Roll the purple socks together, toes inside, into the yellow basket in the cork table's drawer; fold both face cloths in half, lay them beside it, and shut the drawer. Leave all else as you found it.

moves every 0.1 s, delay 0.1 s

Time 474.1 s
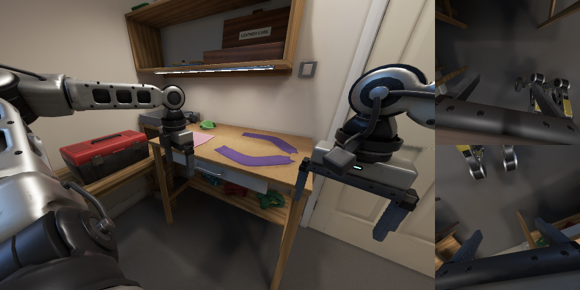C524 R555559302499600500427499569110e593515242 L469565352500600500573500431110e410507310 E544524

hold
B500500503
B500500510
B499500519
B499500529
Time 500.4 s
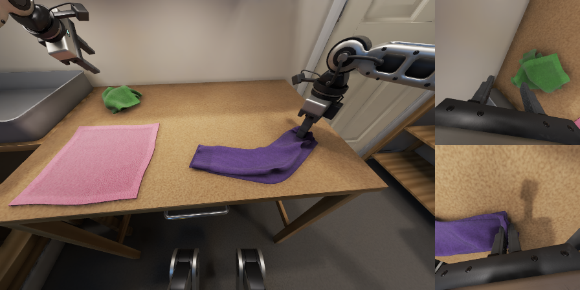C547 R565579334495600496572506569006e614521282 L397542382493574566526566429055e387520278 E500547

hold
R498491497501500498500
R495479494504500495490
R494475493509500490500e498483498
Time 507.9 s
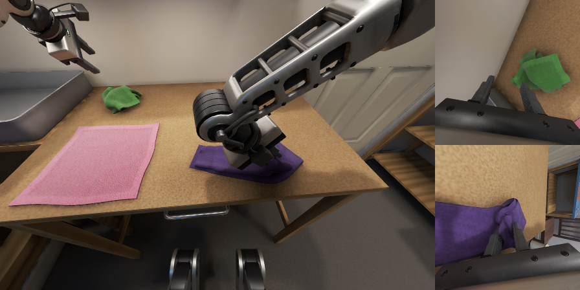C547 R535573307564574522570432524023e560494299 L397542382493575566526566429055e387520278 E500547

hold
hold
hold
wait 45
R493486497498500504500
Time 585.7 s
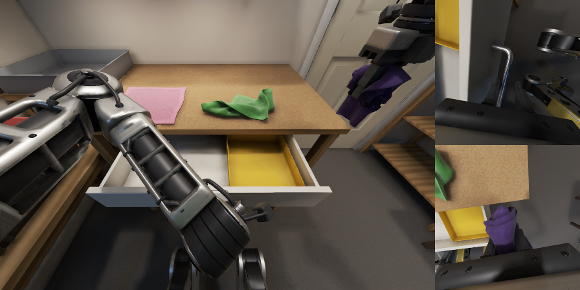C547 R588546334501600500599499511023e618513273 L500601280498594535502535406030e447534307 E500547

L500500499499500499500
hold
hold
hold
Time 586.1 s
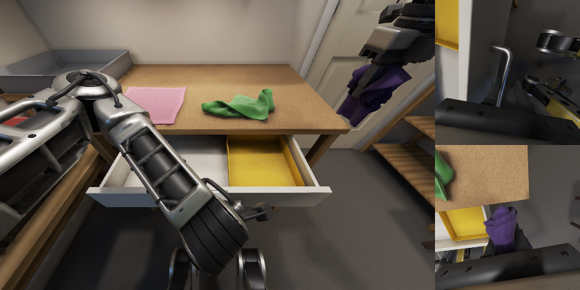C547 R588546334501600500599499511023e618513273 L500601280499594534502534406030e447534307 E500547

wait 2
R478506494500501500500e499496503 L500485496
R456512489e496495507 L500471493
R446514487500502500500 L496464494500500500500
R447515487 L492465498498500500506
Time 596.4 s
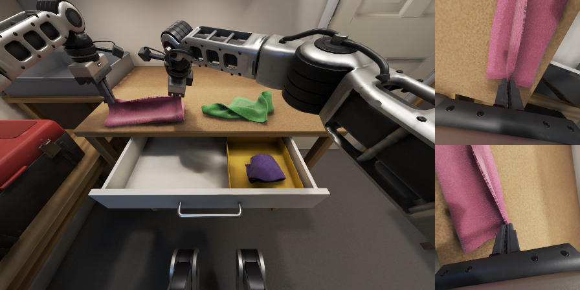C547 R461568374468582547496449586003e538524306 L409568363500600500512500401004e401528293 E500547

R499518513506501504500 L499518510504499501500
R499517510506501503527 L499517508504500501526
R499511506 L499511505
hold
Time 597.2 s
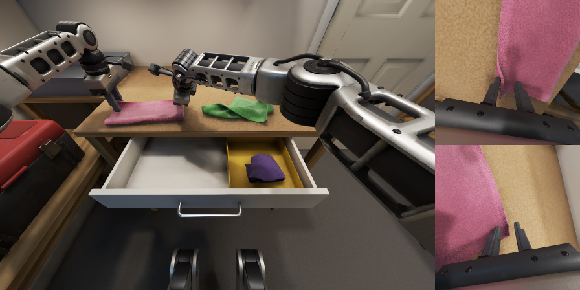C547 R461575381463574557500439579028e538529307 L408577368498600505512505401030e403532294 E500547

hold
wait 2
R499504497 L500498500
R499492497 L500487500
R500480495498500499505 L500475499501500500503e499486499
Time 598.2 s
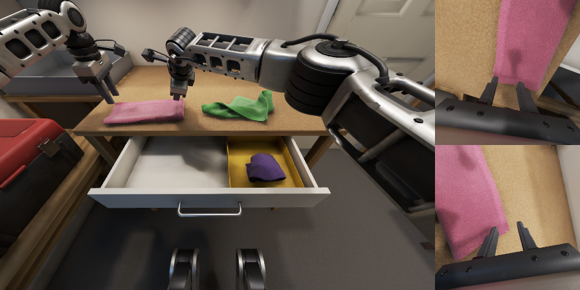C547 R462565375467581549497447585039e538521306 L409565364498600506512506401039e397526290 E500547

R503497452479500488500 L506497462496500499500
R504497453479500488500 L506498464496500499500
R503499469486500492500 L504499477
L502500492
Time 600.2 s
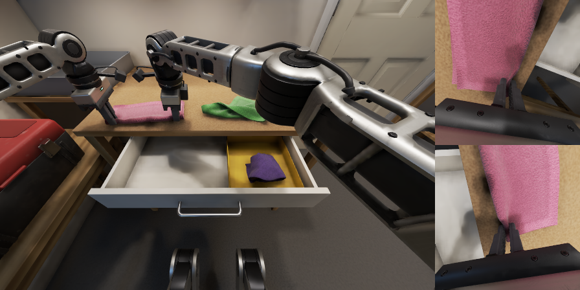C547 R464578355489598514486485598010e526526302 L412578348500600502514502401008e388533280 E500547

hold
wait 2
R506488493498502498500 L506491495499502501500
R513474486497503496500 L512476492500503501500
R517465482497503496500 L517466491502504500500
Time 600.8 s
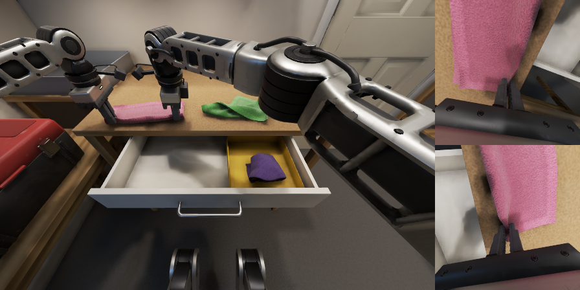C547 R466575353492599513488486598009e527524302 L414575347500600502513502401005e388532280 E500547

R518465482496504496500 L517464491503503500500
R520466481496504496500 L519465490503503500500
R523469479496503496500 L523468487502504500500
R530475475495503497500 L530474481499504500500e503484502
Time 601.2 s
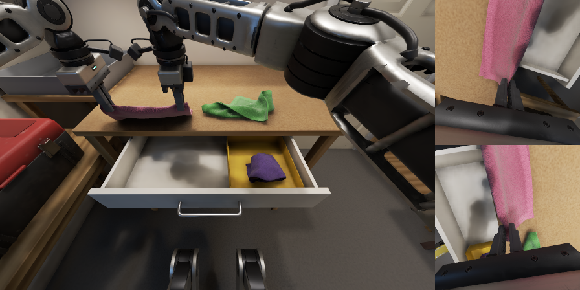C547 R474560345498600508492492599009e536515304 L422560343500600506508506401005e388528280 E500547

R535484473494504499500 L535483476496504500500e505484504
R535497474495504500500e544494503 L534496475495503500500e505491505
R530511477496503500500 L529511478495503500500
R519529484 L519530484
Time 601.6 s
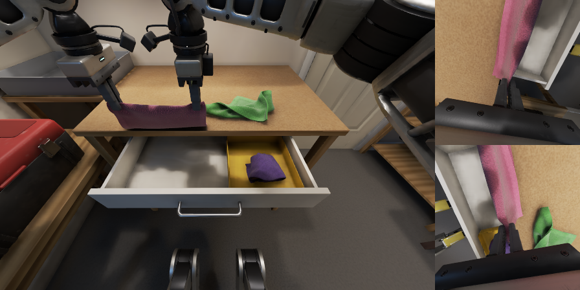C547 R489556333499600501498499600009e556511306 L437557332499600501503501400005e390523282 E500547

R511545490 L511545490
R505552492 L505551492
R504549490499500500500 L503548490
R502539486 L502539486
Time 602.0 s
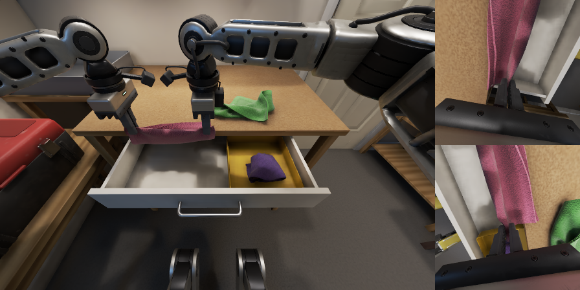C547 R493574329500600500498500600009e561518308 L440574328500600500502500400005e388529281 E500547

R501531482498500500500 L501531482498500500500e493508491
R501528476496500500500 L500528476495500500500
R500528472494500500500 L500527472493500499500
R500527470492500500500 L500527469492500499500
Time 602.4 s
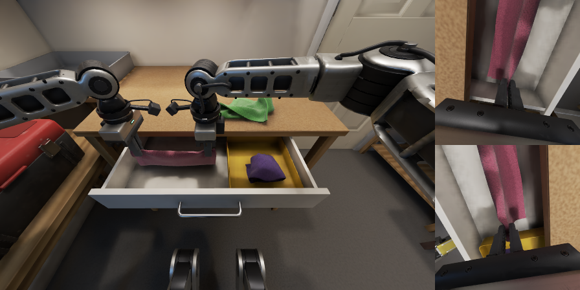C547 R493588321500600496498504600009e563525308 L441588320500600495502495400005e386535277 E500547

R500525470491500500500 L500525470492500500500
R501523472492500500500 L500524472492500500500
R501522475493500500500 L500522475493500500500
R500519480494500500500 L500519479494500500500
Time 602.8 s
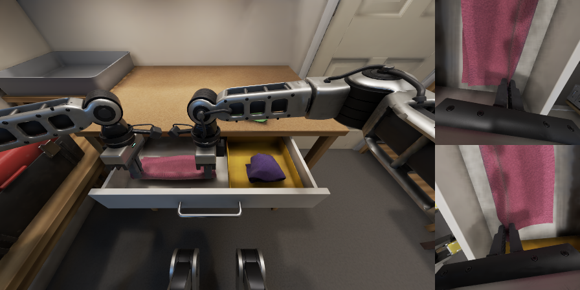C547 R493599308500599484498516599009e564533308 L441599307501599484503484401005e383539273 E500547

R500516485496500500516 L500516484495500500520
R500509491 L500509492
hold
hold
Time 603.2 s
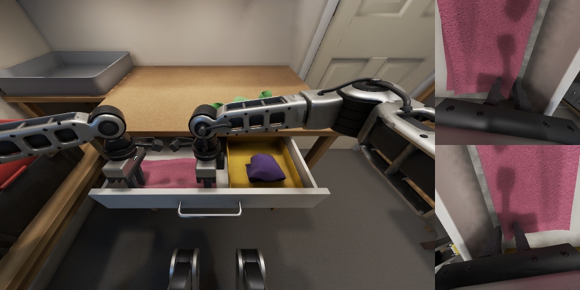C547 R493604303500598480498520598025e564537308 L441604302501598479502479402025e383541272 E500547

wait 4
R500485505501500500500 L500484504502500500500
R500469509503500500500 L500468509503500500500
R499460512504500500500 L500459513504500500500
R499459513504500500500 L500458514504500500500
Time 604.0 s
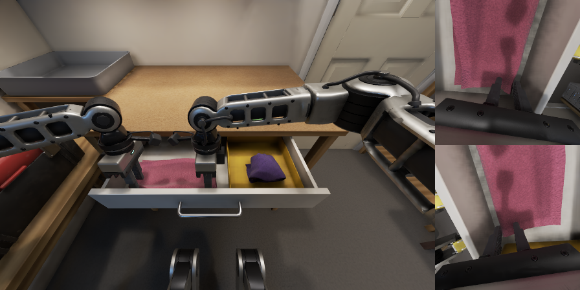C547 R494598305500598482498518598025e565534308 L441597304500598482502482402025e382539272 E500547

R499459515505500500500 L500457517506500500500
R500458518507500500500 L500456520508500500500
R501457522509500500500 L501456523509500500500
R503458525509500500504 L504458526509500500503
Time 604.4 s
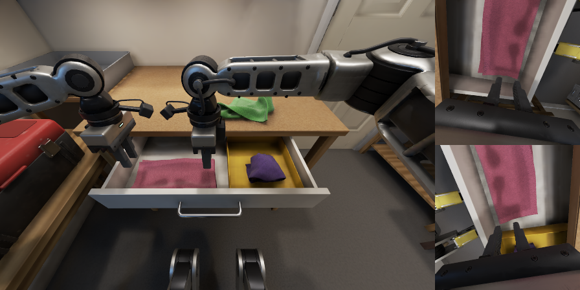C547 R493580311500599490498510599025e565523308 L441579311500600491503491400025e383533273 E500547

R513467527506502499500 L515468530506500501500
R524479528504505499506 L526480534503499501504
R534490530502506500500 L535490536e535491536
R540496531501507500505 L539494536501499500503e537491533
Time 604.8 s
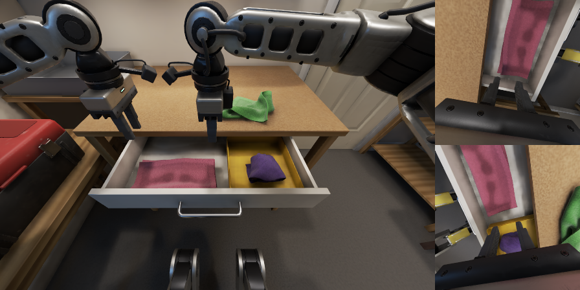C547 R499566323500600499501501600035e568516306 L447565324500600499503499400032e390528283 E500547

R543498531500508500500e528499492 L541496536
R543498531500508500506 L542497536500499500504
R543499531500507500500 L541497537
R543500531500507500506 L541497537501499500504
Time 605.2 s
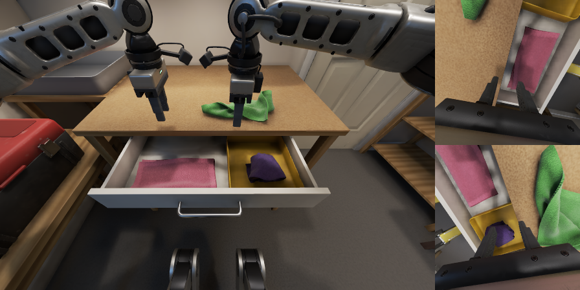C547 R516564336500600500512500599046e580515303 L464562339500600499504499400039e408524297 E500547

R543499530500507500500 L541496537501498499500
R540499528500507500500 L540496536501498499503
R525500518500505500500 L536497533
L532498529
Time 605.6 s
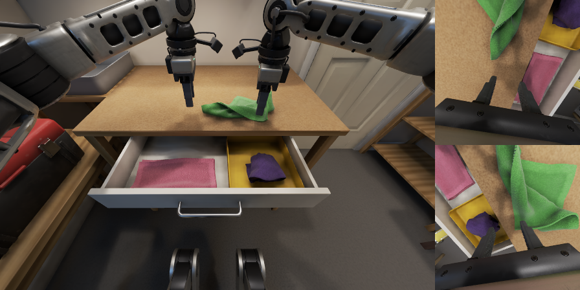C547 R534563349499600499522501597052e587517301 L481561355500600499507499400046e431522306 E500547

R500499500501500499500 L525498524
L514499514
hold
hold
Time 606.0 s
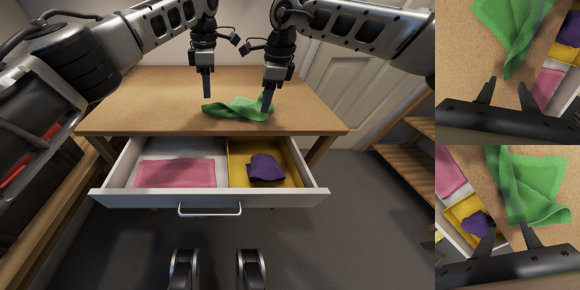C547 R536563351500600500524500597052e587517301 L491560364500600499507499400046e451519306 E500547

hold
R499515500 L499515500
R499528500 L499528499
R500532500 L499532499
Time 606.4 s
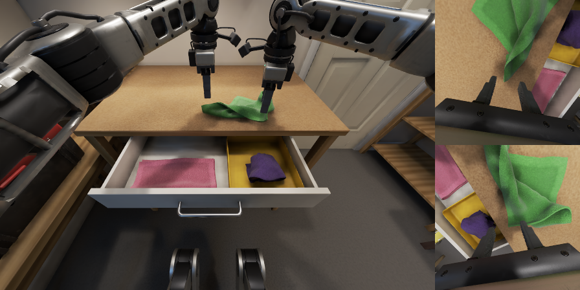C547 R536565351500600500524500597052e588518301 L491562365500600500507500400046e450521307 E500547

R501526500 L499526499
R500521500 L499521499e496507502
R500516501 L500516500
R500509500 L500508500
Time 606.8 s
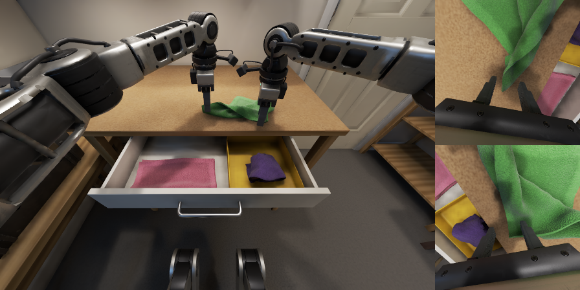C547 R536577351500600500524500597052e589523301 L491573364500600500507500400046e447526307 E500547

R501505500499500500460 L500503500500499500460
R502505504499500500460 L500501501500499500460
R503505508499500500460 L500500501500500500460
R502502508499500500483 L500500500500500500495
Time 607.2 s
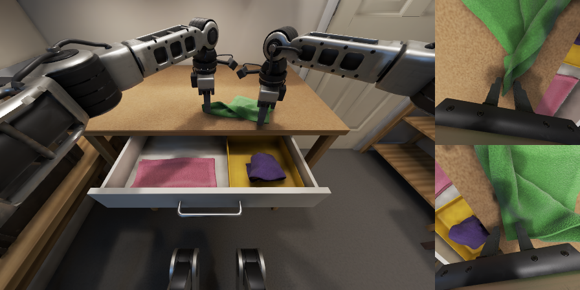C547 R536578352500600501524499597017e588524301 L491575364500600500508500400011e446527307 E500547

R502502508
hold
hold
hold
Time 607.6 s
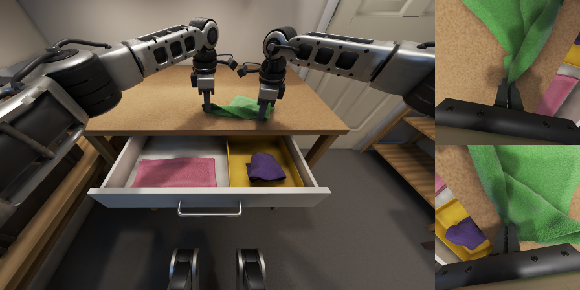C547 R537578354500600500524500597004e587524302 L491575364500600500508500400004e446527308 E500547

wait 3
R500499503501499500500 L499497502
R495483512504497500500 L494483507504501500500
R489465521508495500500 L488468513509501500500
R486453523509494499500 L483459517511501500500
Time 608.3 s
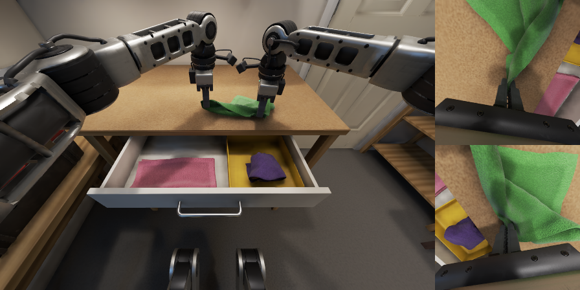C547 R535573357500600504522497598004e585523302 L489570366500600504507504400004e446525307 E500547

R486453523510494499500 L484458517511501500500
R486454524510494499500e479475502 L484458517510501500500
R485454524510494499500 L483459517511502500500
R482455523512494499500 L479460517511501500500
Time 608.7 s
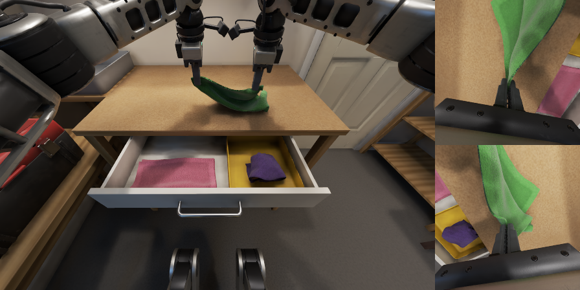C547 R529554368500598518513483598003e577514304 L482553373500598520505520402004e441518306 E500547

R478459523515495500500 L475462516511501501500
R473461524518495500500 L470462517512501501500
R470463524520496501500 L466463517513501501500
R468463524521496501500 L464464517512500500500
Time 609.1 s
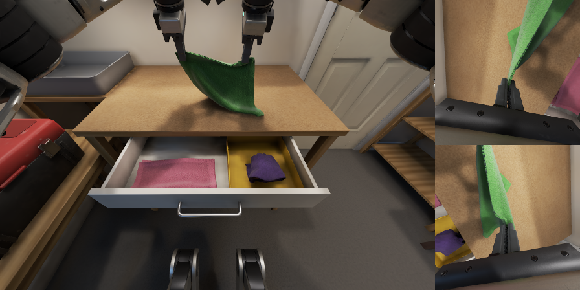C547 R519537377498592539505461592003e567506304 L470537380500593536503536407004e435511304 E500547

R468463524521496501500 L464463516512500501500
R468463523521496501500 L464464516512501501500e483486491
R471465521519496501500 L466466515512501501500
R482478513513498500500 L478478510
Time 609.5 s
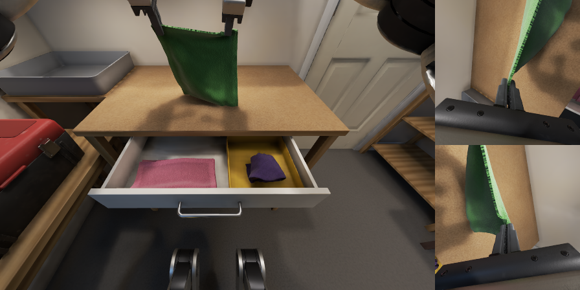C547 R506521387493576564502436577003e558501303 L455521387499585552502552415004e427505300 E500547

R494492505 L492492504503500500500
R500500501501500500500
hold
hold
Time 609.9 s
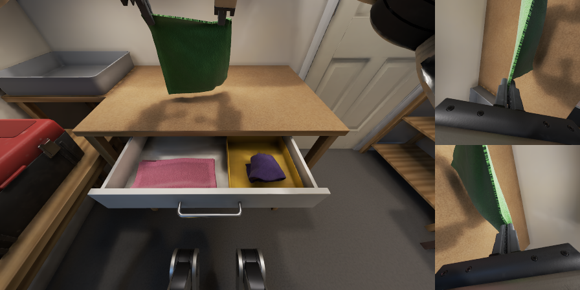C547 R502517389493571570501430571003e555500302 L451517389499583556502556417004e424504299 E500547

hold
hold
R501501500
hold
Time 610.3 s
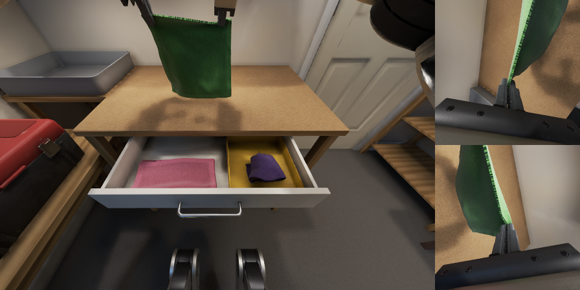C547 R502517389493571570501430571003e555500302 L451517389499583556502556417004e424504299 E500547

hold
hold
hold
hold
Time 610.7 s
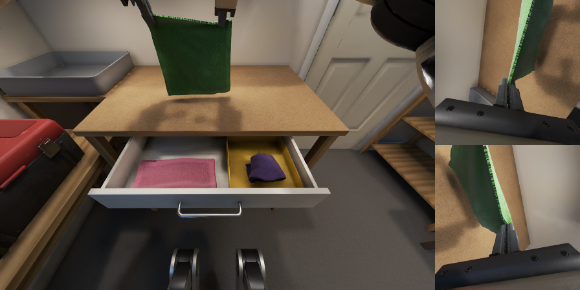C547 R502518389493571570501430572003e555500302 L451517389499583556502556417004e424504299 E500547

hold
hold
hold
hold
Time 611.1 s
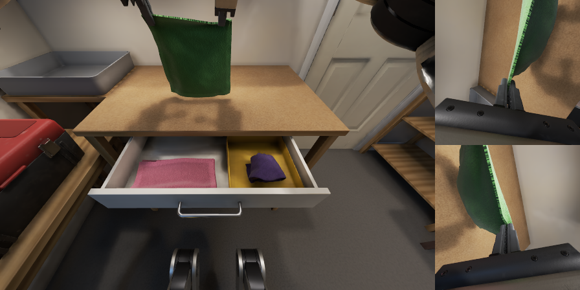C547 R502518389493571570501430572003e555500302 L451517389499583556502556417004e424504299 E500547

hold
hold
hold
hold
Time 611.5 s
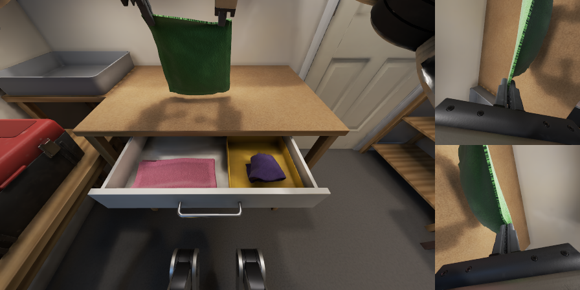C547 R502518389493571570501430572003e555500302 L451517389499583556502556417004e424504299 E500547

hold
hold
hold
hold
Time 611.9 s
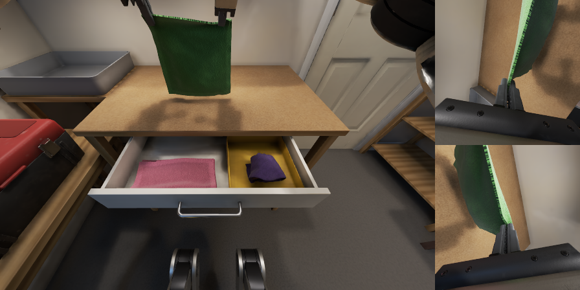C547 R502518389493571570501430572003e555500302 L451517389499583556502556417004e424504299 E500547

hold
hold
hold
hold
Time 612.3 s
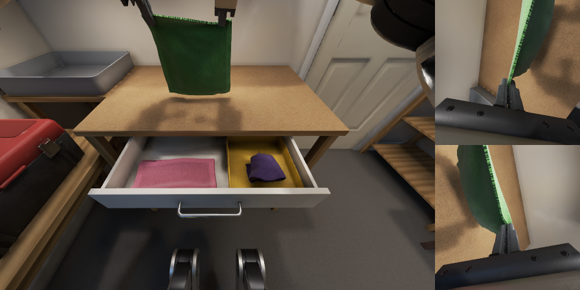C547 R502518389493571570501430572003e555500302 L451517389499583556502556417004e424504299 E500547

hold
hold
hold
hold
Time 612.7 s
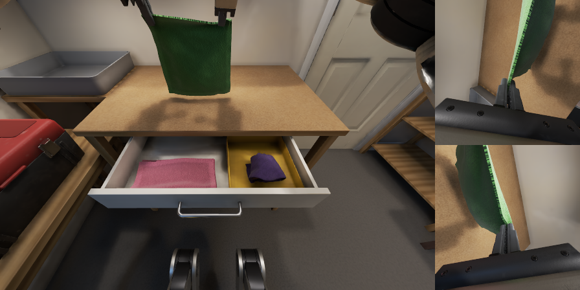C547 R502518389493571570501430572003e555500302 L451517389499583556502556417004e424504299 E500547

hold
hold
hold
hold
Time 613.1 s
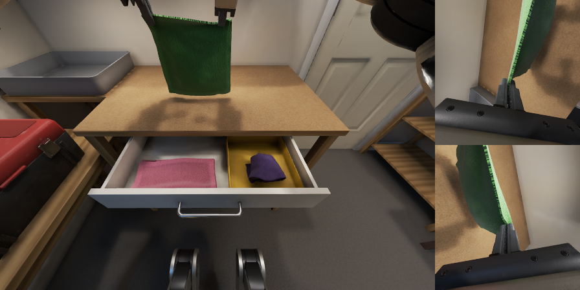C547 R502518389493571570501430572003e555500302 L451517389499583556502556417004e424504299 E500547

hold
hold
hold
hold
